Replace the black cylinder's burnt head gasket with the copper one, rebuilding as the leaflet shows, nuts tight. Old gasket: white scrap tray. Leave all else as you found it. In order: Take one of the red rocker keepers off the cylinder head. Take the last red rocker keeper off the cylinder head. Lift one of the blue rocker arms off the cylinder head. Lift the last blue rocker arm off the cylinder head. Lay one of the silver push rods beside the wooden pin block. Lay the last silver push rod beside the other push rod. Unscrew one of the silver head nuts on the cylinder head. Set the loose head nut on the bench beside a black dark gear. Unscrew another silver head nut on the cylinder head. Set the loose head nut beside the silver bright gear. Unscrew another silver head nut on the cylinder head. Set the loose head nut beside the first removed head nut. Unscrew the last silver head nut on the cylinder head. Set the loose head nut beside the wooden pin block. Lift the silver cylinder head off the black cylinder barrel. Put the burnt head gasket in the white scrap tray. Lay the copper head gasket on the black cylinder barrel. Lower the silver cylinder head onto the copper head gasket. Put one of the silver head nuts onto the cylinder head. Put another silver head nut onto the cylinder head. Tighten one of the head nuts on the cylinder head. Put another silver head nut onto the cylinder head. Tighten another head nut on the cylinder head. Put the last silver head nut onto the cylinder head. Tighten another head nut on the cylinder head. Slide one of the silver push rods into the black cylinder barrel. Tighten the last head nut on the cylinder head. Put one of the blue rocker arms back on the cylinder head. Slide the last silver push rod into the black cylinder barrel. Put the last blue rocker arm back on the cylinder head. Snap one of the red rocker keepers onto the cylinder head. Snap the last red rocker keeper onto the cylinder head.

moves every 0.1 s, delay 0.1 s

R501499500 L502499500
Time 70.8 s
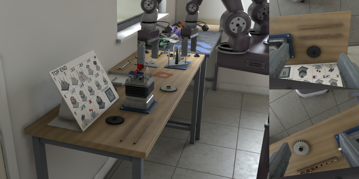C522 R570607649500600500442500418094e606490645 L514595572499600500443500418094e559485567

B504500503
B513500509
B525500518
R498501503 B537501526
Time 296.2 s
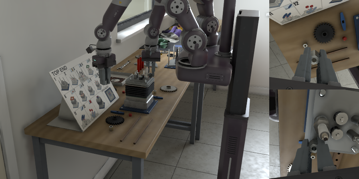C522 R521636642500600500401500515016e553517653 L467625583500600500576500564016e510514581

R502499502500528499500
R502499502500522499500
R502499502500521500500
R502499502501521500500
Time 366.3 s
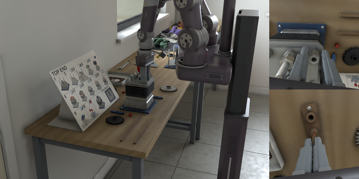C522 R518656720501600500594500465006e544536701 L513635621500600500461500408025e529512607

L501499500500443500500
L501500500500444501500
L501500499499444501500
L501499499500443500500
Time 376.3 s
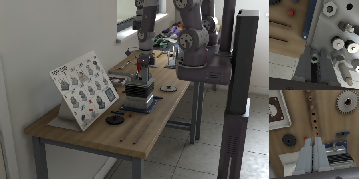C522 R511608701500600500594500465006e561507680 L513636621500600500536500593017e529512607

hold
hold
L500498499500496500510
L500498499500488500508
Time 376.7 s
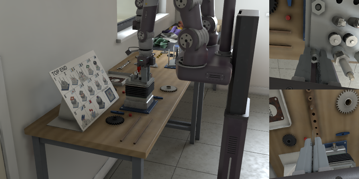C522 R511608701500600500594500465006e561507680 L513636621500600500545500589017e529512607

L500499499500470500500
L501500499500453501500
L501499499500445501500
L501499499499443500500
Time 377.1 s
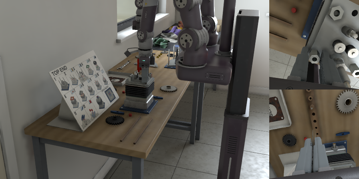C522 R511608701500600500594500465006e561507680 L513636621500600500505500600025e529512607

L501499499499443500500
L501499500500443500500
L501500500500443501500
L501500499499444501500
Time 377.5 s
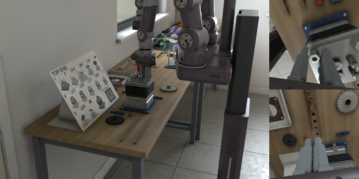C522 R511608701500600500594500465006e561507680 L513635621500600500427500568025e529512607

L501499499500444500500
L501499500500443500500
L501499499500443500500
L500499499500443500500
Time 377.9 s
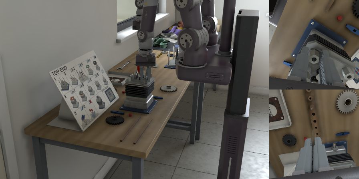C522 R511608701500600500594500465006e561507680 L513635621500600500401500489025e529512607

L500499500500444500500
L501500500499444500500
L501500499499443500500
L501499499500443501500
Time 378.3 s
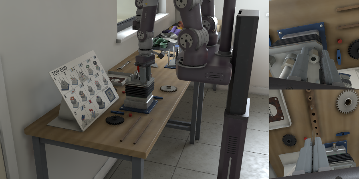C522 R511608701500600500594500465006e561507680 L513635621500600500443500418025e529512607

L501499499500443501500
L501499500500444500500
L501499500500444500500
L501499499500443501500
